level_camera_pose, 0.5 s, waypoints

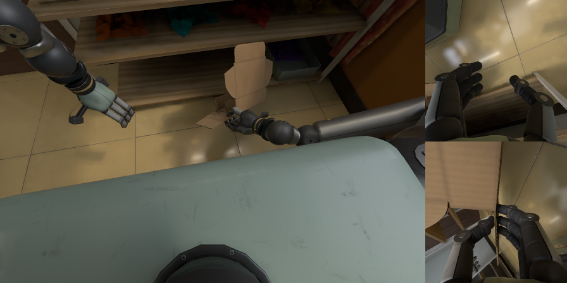R 72 564 331, -57 58 58, 26 80 -54, 0, tips 0 -8 144, 23 8 146, 0 8 146, -23 7 145. L -330 465 274, 0 100 -1, -95 1 33, 50, tips 0 35 145, 23 -34 147, 0 -33 147, -23 -33 146. Base. Head -10 69. Camera 865, 0 93 36, 100 0 0
R518641333443558558526580446000t500500500i500500500m500500500r500500500 L417616318500600499405501533050t500500500i500500500m500500500r500500500 B500500500 E500500

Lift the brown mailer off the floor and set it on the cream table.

R518633330422530555518595474000t500518491i500486494m500491496r500488495
